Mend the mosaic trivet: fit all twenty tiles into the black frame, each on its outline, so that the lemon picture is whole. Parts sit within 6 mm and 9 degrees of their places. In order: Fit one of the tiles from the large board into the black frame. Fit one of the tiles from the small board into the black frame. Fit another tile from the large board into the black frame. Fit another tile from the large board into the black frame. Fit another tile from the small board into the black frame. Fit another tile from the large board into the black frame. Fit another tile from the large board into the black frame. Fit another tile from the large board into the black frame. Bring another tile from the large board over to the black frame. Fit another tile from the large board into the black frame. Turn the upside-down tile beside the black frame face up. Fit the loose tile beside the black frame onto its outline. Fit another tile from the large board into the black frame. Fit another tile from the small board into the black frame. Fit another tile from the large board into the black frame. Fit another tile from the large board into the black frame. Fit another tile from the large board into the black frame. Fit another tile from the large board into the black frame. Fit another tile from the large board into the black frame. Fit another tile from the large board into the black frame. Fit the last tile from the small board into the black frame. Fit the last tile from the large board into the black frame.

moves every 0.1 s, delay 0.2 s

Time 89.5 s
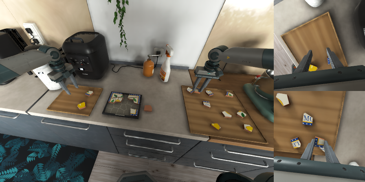C547 R603636375501600500400501507036e646545305 L396635374500600500542500591056e363562295 E494546

R418499480499450501500e466496534
R418499480499450501500e461496536
R418499480500450501500e456496537
R418499481500450501500e451497538
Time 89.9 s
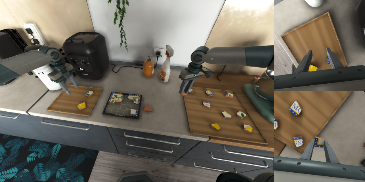C547 R577636369501600500412500452036e636543315 L396636374500600500542500591056e363563295 E494546

R418499480500450501500e446499538
R418499480500451500500e442499537
R418499480500451500500e439500535
R418499481500451501500e436500532
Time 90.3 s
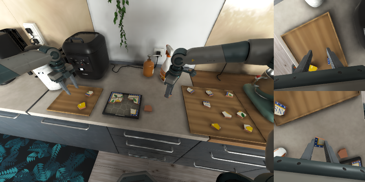C547 R549635363500600500453500412036e620542328 L396635374500600500542500591056e363562295 E494546

R419499481500450501500
R419499481500450501500
R419499480500450501500
R419499480500450501500
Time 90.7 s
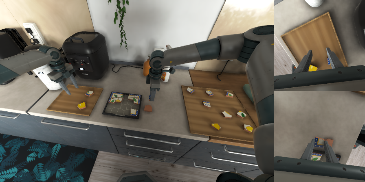C547 R522635357500600500508500400036e598541338 L396635374500600500542500591056e364562295 E494546

R419499480500450501500e424505514
R419500481500450500500
R420502481500450500500
R424506482500453501500
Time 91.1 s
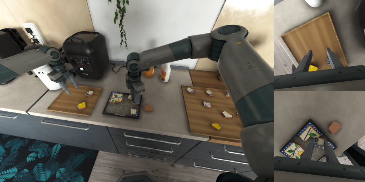C547 R495635351500600500561500421036e573543343 L397635374500600500542500591056e364562295 E494546

R431509483500457501500
R444511486500464501500
R456511489501472501500
R471509492501481501500
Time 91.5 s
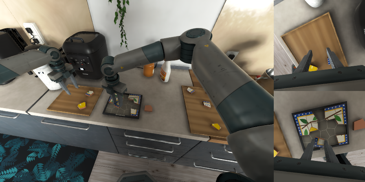C547 R471638345501600499593499462036e550548343 L397635374500600500542500591056e364562295 E494546

R482506495501489501500
R492503497500494501500
hold
hold
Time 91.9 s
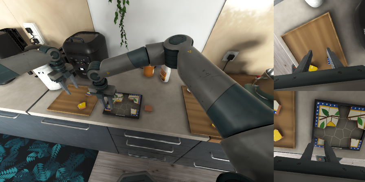C547 R460641343500600500599500484036e543551342 L397635374500600500542500591056e364562295 E494546

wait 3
R502499499
R503499499
hold
hold
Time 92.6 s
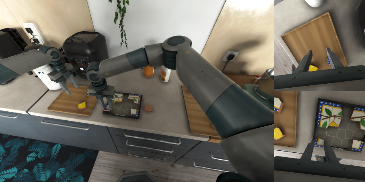C547 R460641343500600500599500485036e543551342 L397635374500600500542500591056e364562295 E494546

hold
hold
R501502499
R501506499
R502510499
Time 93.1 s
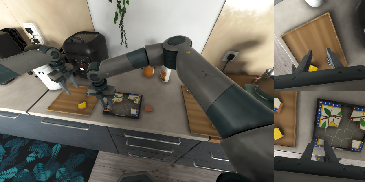C547 R460641343500600500599500485036e543551342 L397635374500600500542500591056e364562295 E494546

R501511499
R500510498
R499507498
R499504498
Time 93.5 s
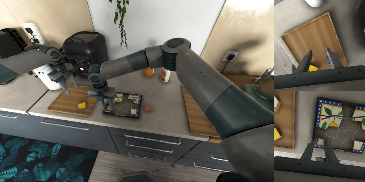C547 R460645343500600500599500485036e542554342 L397635374500600500542500591056e364562295 E494546

hold
hold
hold
R501499499500500500510
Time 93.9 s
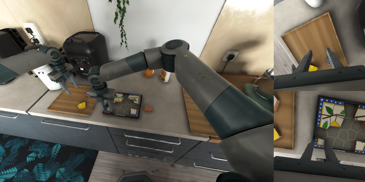C547 R460646342500600500599500485036e542555342 L397635374500600500542500591056e364562295 E494546

R501499499500500500506
R501498499
R501494499
R502489499
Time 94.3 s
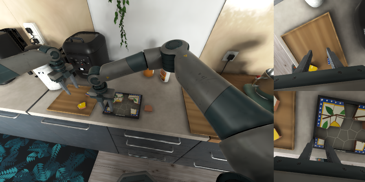C547 R460646342500600500599500485042e542555342 L397635374500600500542500591056e364562295 E494546

R503483499501501500500
R507479499501504500500
R516477500500510500500
R528478500500518500503e524481503
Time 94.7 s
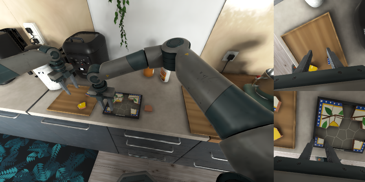C547 R460642342500600500599500484042e543552342 L397635374500600500542500591056e364562295 E494546

R543483502500528500500
R554487503500535500500
R562492503499541500500
R567496503499543500505
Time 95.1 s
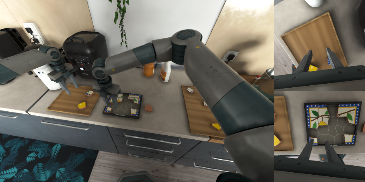C547 R472636343500600501591500458045e554545343 L397635374500600500542500591056e364562295 E494546

R569499503500545500500
R570500503500545500503
R569501503500546500500e562495492
R569503503499545500503e561497489
